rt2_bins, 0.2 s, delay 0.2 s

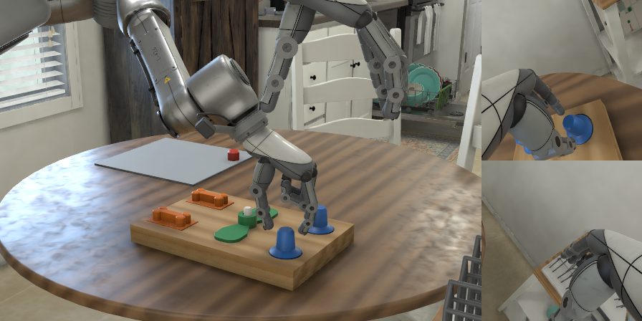R 562 -412 329, -1 0 -100, 87 -50 -1, 104, tips 9 -10 133, 25 112 135, 7 113 135, -11 113 131. L 642 -149 78, 0 0 -100, -78 62 0, 24, tips 14 -23 134, 16 -77 135, 7 -48 69, -11 -45 63. Base. Camera 242 -993 470, 34 89 -30, 93 -36 -1

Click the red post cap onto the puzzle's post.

0 128 128 128 128 128 128 0 128 128 128 128 128 128 128 128 128 128 128 128 136 163 132 128 128 128 191 128 128 128 128 128 128 128 128 129 128 128 129 128 128 128
